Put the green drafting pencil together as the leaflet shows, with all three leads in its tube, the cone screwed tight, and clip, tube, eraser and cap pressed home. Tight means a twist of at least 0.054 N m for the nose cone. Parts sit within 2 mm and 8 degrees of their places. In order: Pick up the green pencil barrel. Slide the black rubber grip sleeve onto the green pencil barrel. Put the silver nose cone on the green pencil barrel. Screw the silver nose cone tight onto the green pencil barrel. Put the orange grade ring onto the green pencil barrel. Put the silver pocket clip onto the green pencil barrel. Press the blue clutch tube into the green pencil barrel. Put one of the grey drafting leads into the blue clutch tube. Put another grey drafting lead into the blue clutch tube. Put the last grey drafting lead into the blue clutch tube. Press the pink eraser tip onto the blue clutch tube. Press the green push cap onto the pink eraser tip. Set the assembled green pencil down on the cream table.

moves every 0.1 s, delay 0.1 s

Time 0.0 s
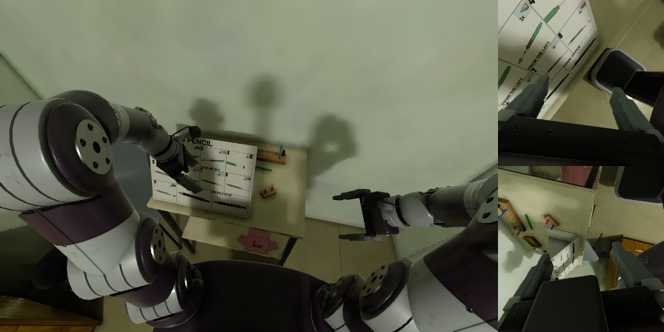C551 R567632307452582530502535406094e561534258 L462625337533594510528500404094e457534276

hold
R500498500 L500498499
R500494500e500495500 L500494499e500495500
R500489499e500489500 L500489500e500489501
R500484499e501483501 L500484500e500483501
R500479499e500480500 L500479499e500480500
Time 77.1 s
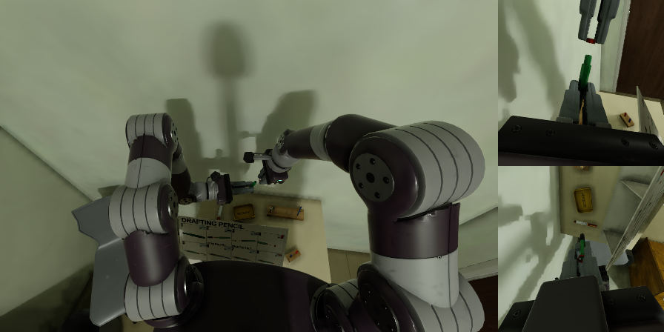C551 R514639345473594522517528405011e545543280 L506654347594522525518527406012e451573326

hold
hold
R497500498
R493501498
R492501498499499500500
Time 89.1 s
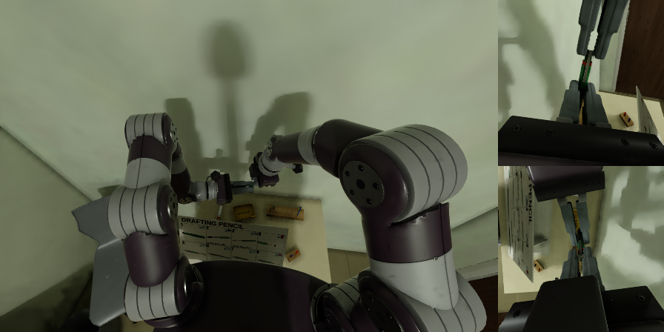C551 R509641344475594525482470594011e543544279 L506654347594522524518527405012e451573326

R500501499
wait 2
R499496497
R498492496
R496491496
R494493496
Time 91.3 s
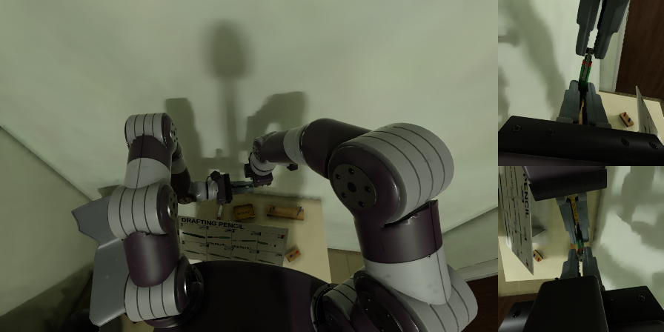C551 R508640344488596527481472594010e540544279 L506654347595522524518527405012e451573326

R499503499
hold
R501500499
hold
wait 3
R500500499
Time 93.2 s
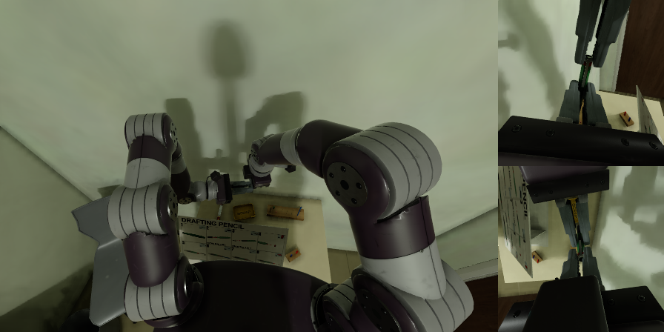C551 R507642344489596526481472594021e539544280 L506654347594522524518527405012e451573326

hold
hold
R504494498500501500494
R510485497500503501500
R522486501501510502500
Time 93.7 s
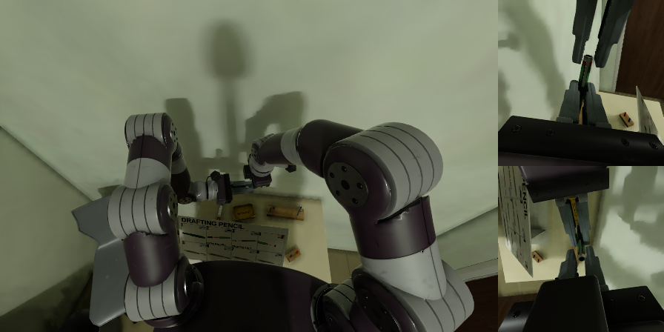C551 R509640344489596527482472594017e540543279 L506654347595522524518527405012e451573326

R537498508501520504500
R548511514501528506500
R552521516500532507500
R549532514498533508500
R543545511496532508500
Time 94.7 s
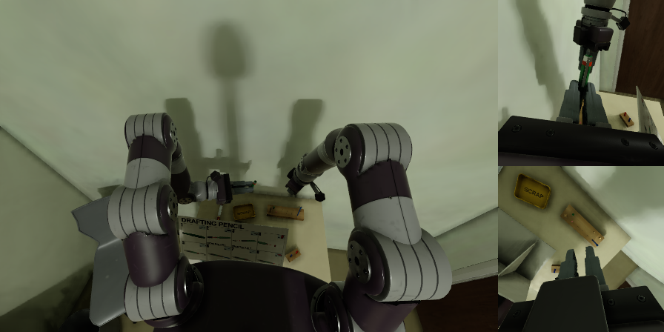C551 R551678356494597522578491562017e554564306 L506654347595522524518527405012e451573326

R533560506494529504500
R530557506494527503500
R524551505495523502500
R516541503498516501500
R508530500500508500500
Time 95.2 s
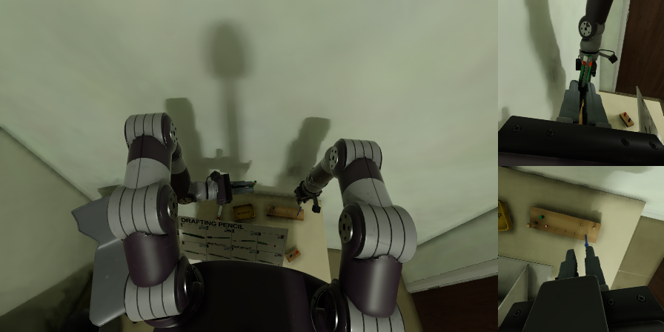C551 R564706360496599513597501523017e562588320 L506654347594522524518527405012e451573325

R502518499
R500508498
hold
hold
hold
R500504500
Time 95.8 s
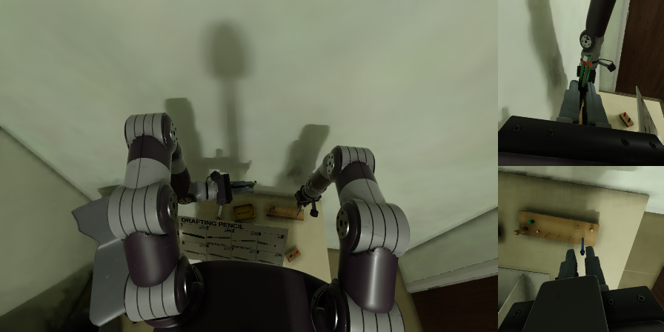C551 R565711360496599514598501521017e563592321 L506654347595522524518527405012e451573326

R501508501499500499500
R501510501
R500509500
hold
R500500499501500500490
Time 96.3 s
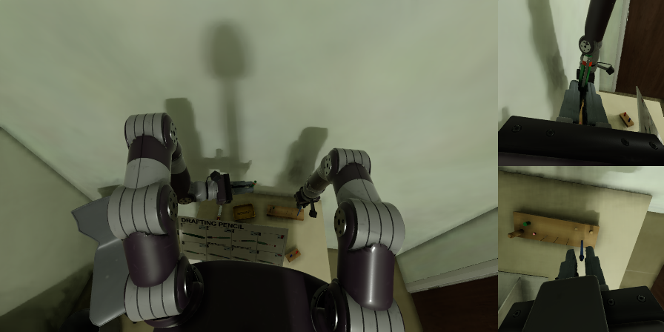C551 R565716360497599513598500521017e563597323 L506654347595522524518527405012e451573326

hold
R500499499
R500499499500500500497
R500498499
R500491499
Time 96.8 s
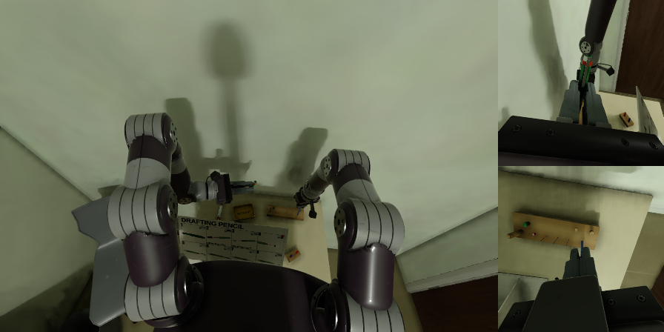C551 R565716360497599513598500521005e563596323 L506654347595522524518527405012e451573326

R500483499500500500507
R500476499
R499469499
R496458497500502500500
R491447495501504501500
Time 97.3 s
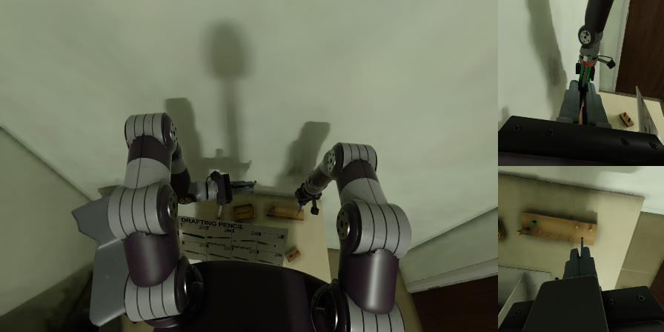C551 R565704360497599514598500520005e562583319 L506654347595522524518527405012e451573326

R482441492502507502500
R474439488503510503500
R471438486503511504500
R470439486503511505500 L500499499500499500500
R470439486503512505500
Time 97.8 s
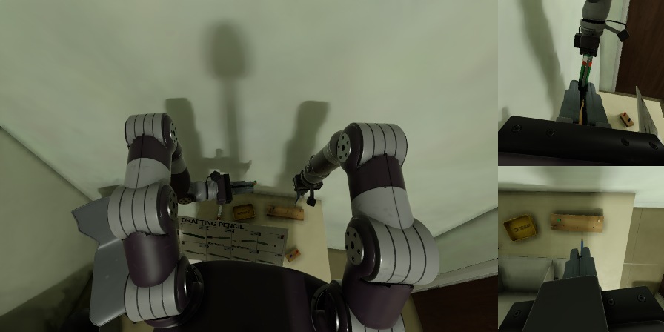C551 R554672355496598521600503505005e554557301 L506654347595522524518527405012e451573326

R471439486503512505500
R471438486503511505500
R470438486503511505500
R470438486503511506500
R470439486503512507500
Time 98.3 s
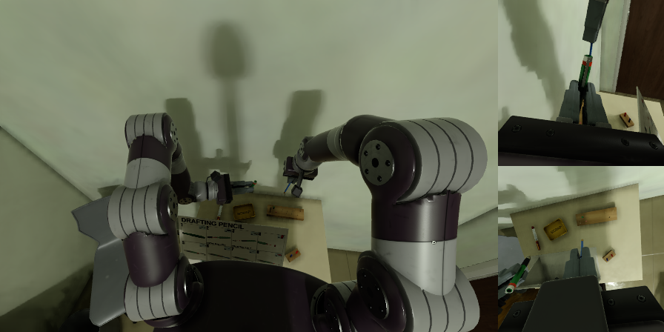C551 R538639348493595529598512484005e550540276 L506654347594522525518527405012e451573326

R468442485502514510500
R467447485500515513500
R471458487499513514500
R476472491499510513500
R484491496499506508500
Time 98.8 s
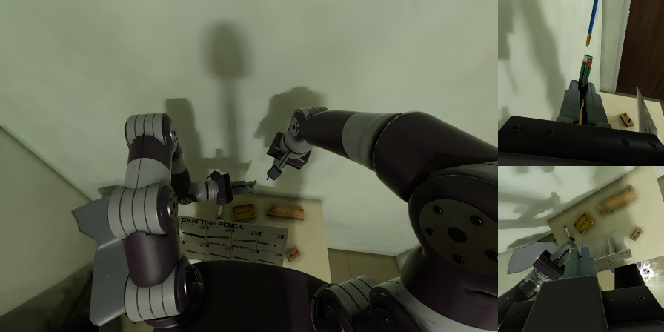C551 R522613341482592534587531462005e551535260 L506653347594522525518527405012e451573326

R491505500499503504500
R496507501
hold
hold
hold
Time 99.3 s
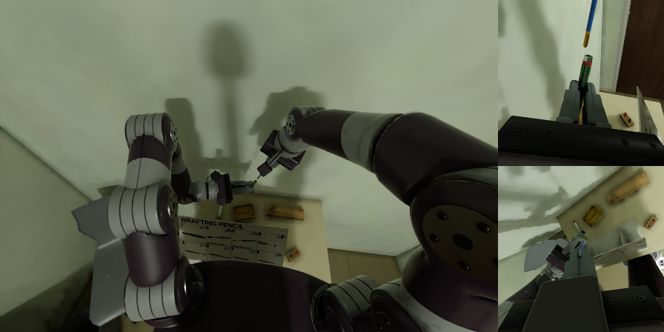C551 R518614341479592534583535458005e551535261 L506654347594522525518527405012e451573326

hold
hold
R500499499
hold
hold
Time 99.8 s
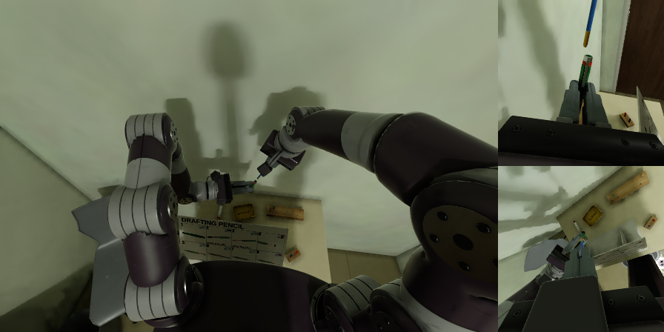C551 R518614341479592534583535458005e551535261 L506654347594522525518527405012e451573326

hold
R498501496500500499500
R496504494499500499500
R496504495
R498503498
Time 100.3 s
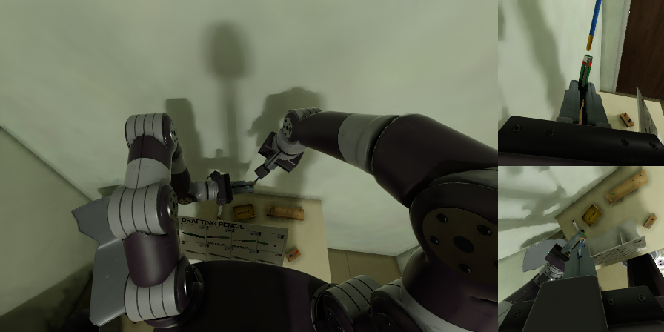C551 R517615340480592533584534457005e550535261 L506654347594522525518527405012e451573326

R499503499
R499503499
R499503499
R500503499
R500502499
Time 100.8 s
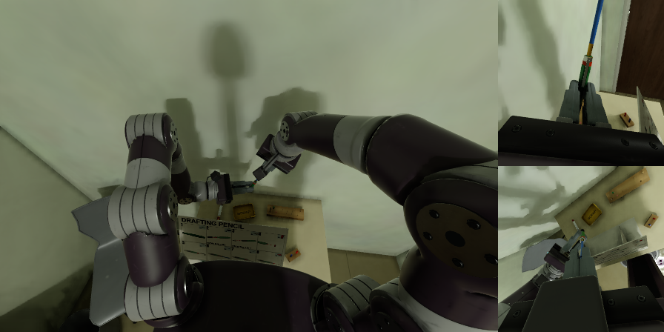C551 R516617340479592533584534457005e550535262 L506654347594522525518527405012e451573326

hold
hold
hold
R498509500
R495519503
R493525505
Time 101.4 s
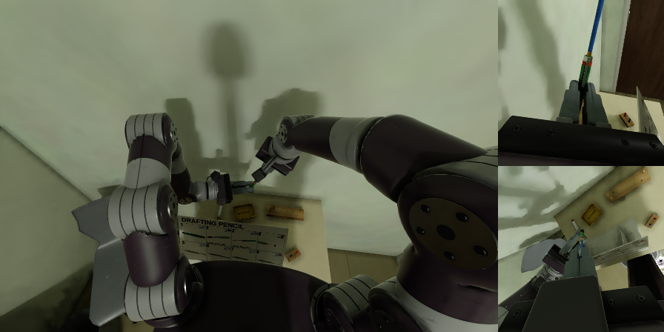C551 R515622341480592533584534457005e548536265 L506653347594522525518527406012e451573326

R492526505
R492528505
R492528504
R494524503
R495519502
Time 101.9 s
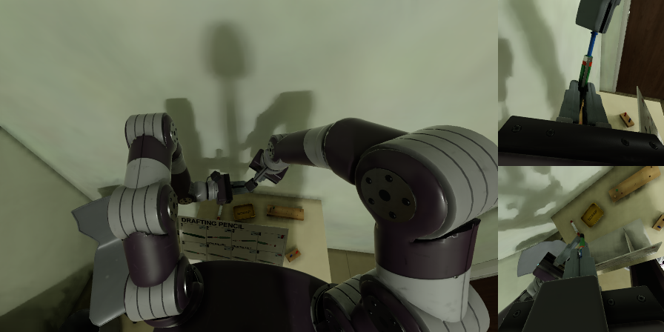C551 R511636344479592533584534457005e544540275 L506654347594522525518527406012e451573326

R497512501
R499505500
R500502499
R500502498
R500502498
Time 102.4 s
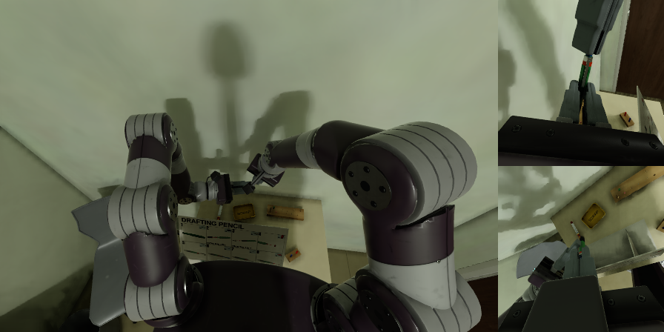C551 R510640345479592534584534457005e542542278 L506654347594522525518527406012e451573326

hold
hold
R500501498500500500514
R500501498500500500511
hold
hold
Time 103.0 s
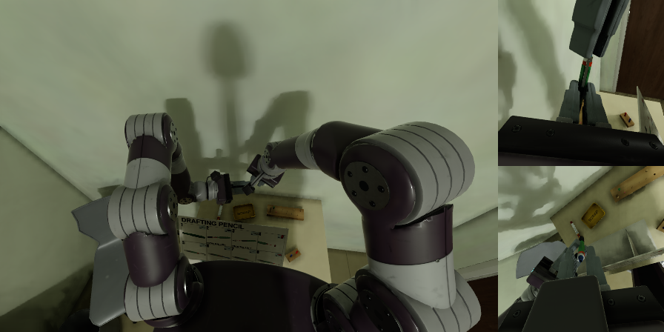C551 R510640345479592534584534457016e542542278 L506653347594522525518527406012e451573326

R504494499500499499500
R510487498501497498500
R521493502502492494500
R536511510503484488500
R544531516503480484500
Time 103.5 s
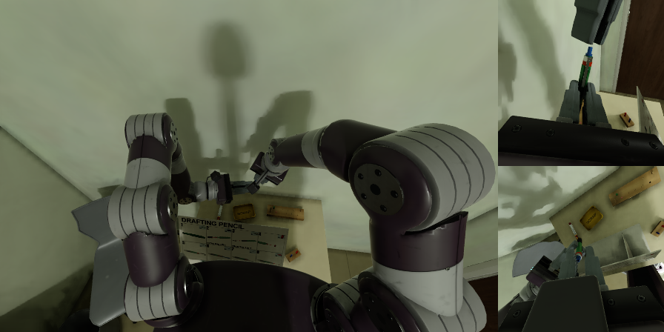C551 R516638346482592534589530466016e545542278 L506653347594522525518527406012e451573326

R546543518502482484500
R542552515502487487500
R535558511502493492500
R529562507502498496500
R528562505502501497500e507539546 Le500500499
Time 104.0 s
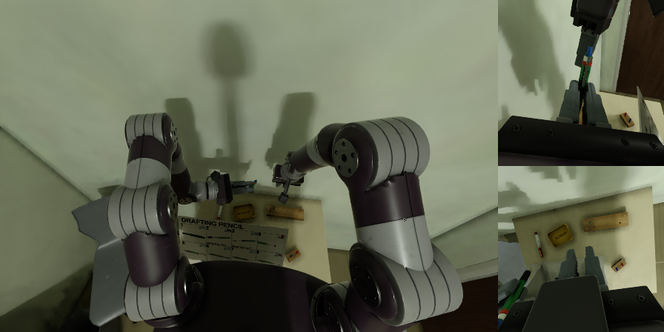C551 R537664354494594533599510489016e546556298 L506654347594522525518527406012e451573326

R528563506502501497500
R529564506502501497500
R529564506502501497500
R527563505502501497500
R525558505502501496500
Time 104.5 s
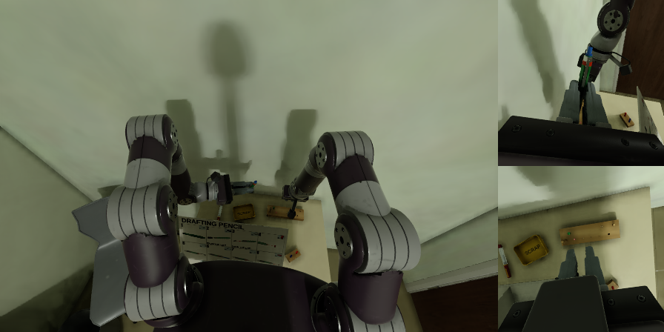C551 R551699359499594535599505488016e552583318 L506654347594522525518527405012e451574325

R521552503502502495500
R514542501502502495500
R507531500
R502519499
hold
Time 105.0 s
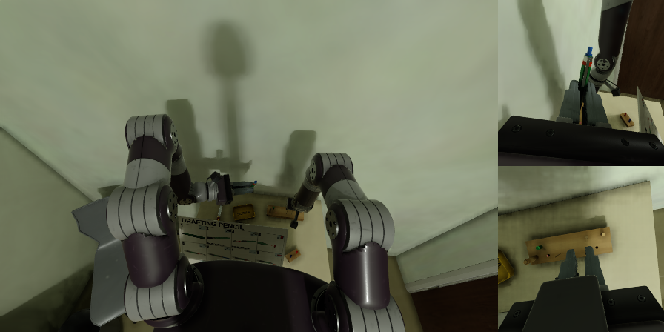C551 R558723361506593536599499486016e554603323 L506654347594522525518527405012e451574325

R500501498
hold
hold
R500505501
R499511503
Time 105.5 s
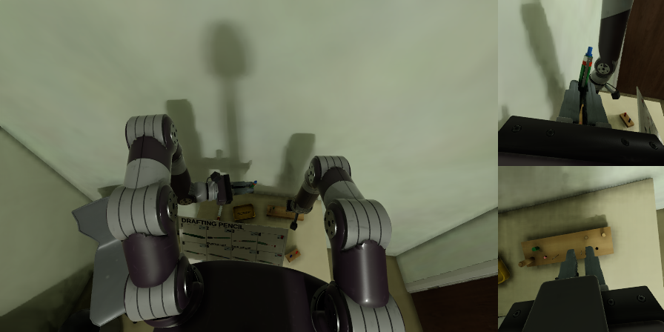C551 R558724361506593537599499486016e554604324 L506654347594522525518527405012e451574325

R499513502500501501500
R499512500
R500507499
R500501499500500500484 L500499498
hold
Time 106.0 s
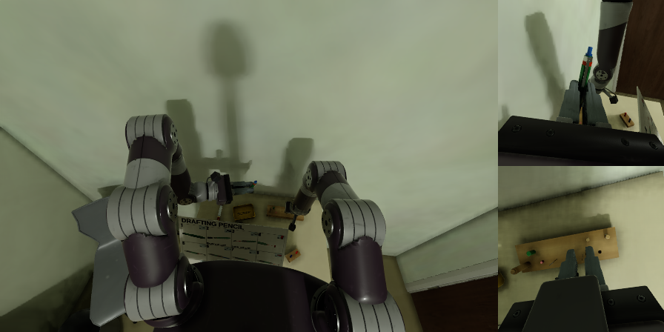C551 R558730362505593537599500485015e554609324 L506654347594522525518527405012e451574325

hold
hold
R501498499
R501491499
R500482499
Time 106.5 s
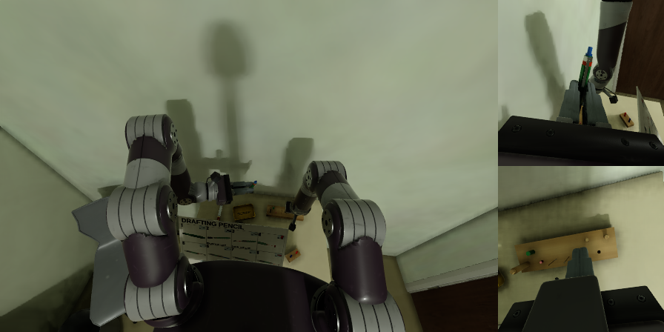C551 R558728362505593536599500485000e554608324 L506654347594522525518527405012e451574325

R499474500500499501500
R499468499500499502500
R496456498500500503500
R492444496500501504500
R486437493499502504500
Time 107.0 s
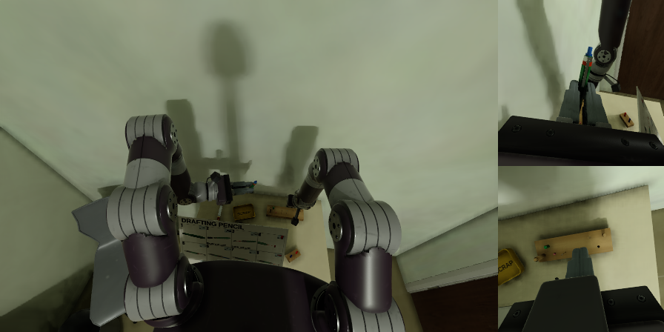C551 R556708361502593537599504485000e554588319 L506654347594522525518527405012e451574325

R481435489499503504500
R478434488499504504500
R477434488498504504500
R478436489498504504500
R479438490498504504500
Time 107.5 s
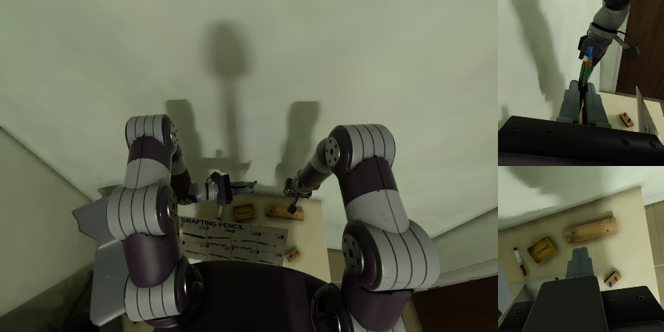C551 R546673355497593536597511479000e550558302 L506654347594522525518527405012e451574326

R478437489498504503500
R477434488498504503500
R475434487500505504500
R472436486501507505500
R466443484505509507500
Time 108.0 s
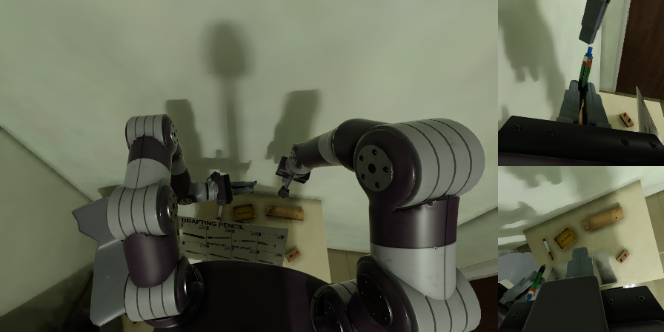C551 R533639349494593537594518470000e548540277 L506654347594522525518527405012e451574326

R460451482510512508500
R462464483511512507500
R468476486510509506500
R478492493507505505500
R488506498
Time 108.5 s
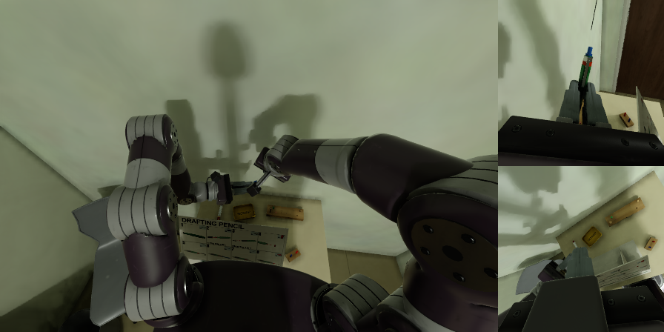C551 R516623342492584553584534458000e549537261 L506654347594522525518527405012e451574326

R495509501500501501500
hold
hold
hold
hold
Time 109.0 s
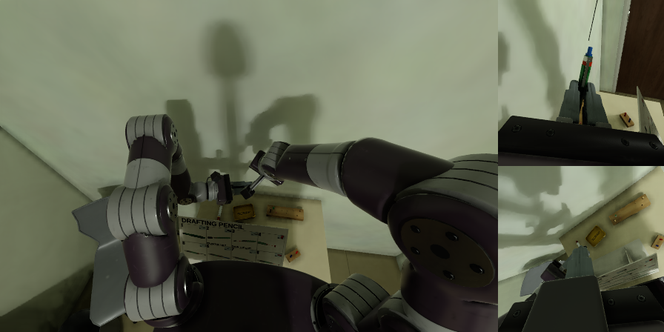C551 R515625343492584553584535458000e547538262 L506654347594522525518527405012e451574326

hold
R499501498499499500500
R498502497
R498503497
R499503498
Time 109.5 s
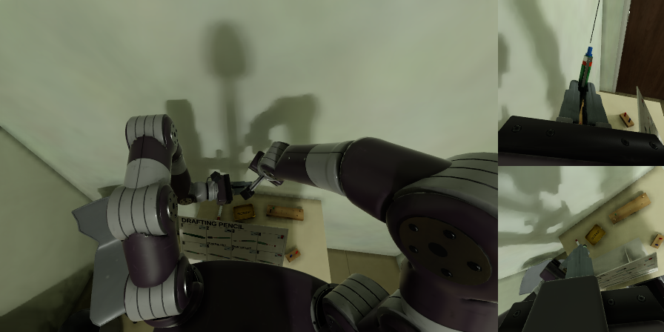C551 R514626342492585553584534458000e547538263 L506654347594522525518527405012e451574326

R500503499e497498505
R500503499
R499503499
R499504499
R499503500
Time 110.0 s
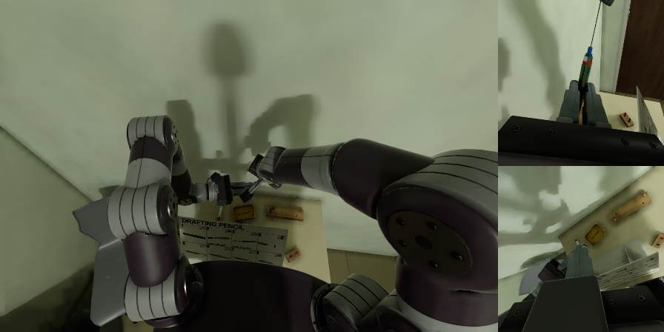C551 R513629342492585553584534458000e546539264 L506655347594522525518527405012e451575326

R499502500
R500501499
hold
hold
hold
R498506500
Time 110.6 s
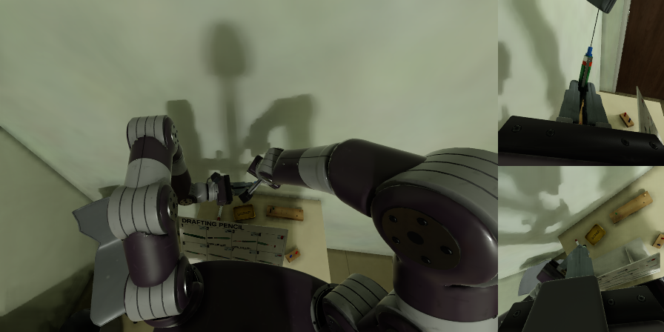C551 R513630343492585553584534458000e545539265 L506655347594522525518527405012e451575326

R496514501
R496516502
R497512501
R498507500500500501500
hold
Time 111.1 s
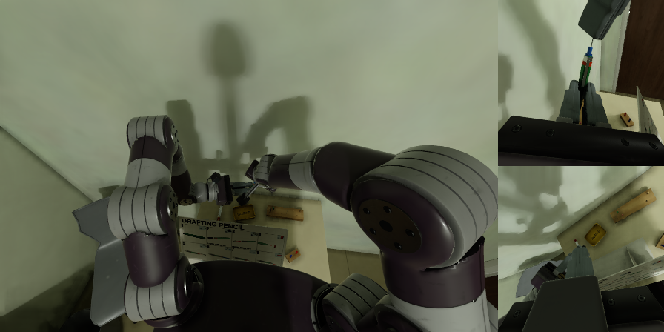C551 R511637344492585552584534458000e543543269 L506655347594522525518527405012e451575326

R501499499500500500500
R501499499500500500516
hold
hold
hold
